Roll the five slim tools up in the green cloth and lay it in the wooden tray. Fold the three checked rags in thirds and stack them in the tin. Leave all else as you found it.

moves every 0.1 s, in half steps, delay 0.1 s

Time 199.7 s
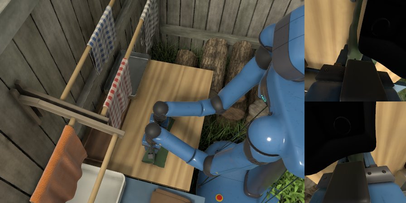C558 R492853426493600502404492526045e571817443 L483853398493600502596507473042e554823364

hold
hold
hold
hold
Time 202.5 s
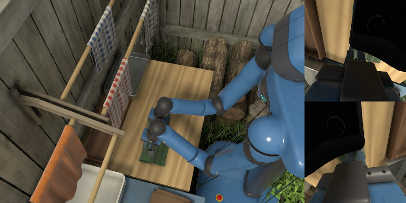C558 R486840428475596507407474527009e571818442 L478840399475596507593526473009e555823364

R500498500500500500497 L502500499500500500497
hold
R500500500500500500497 L500498500500500500497
hold
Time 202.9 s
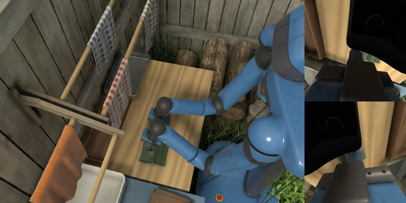C558 R486840428475596507407474527000e571818442 L478840399475596507593526473000e555823364

hold
L500500500
hold
R502500501500500500516 L499500498500500500516
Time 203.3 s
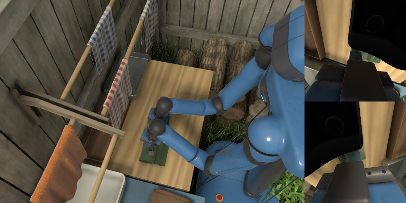C558 R486840428475596507407474527000e571818442 L478840399475596507593526473000e555823364

R504500507 L500500494
R504498515500500500531 L499500488500500500531
R507500523 L498500480
R511500530500500500540 L496500472500500500534
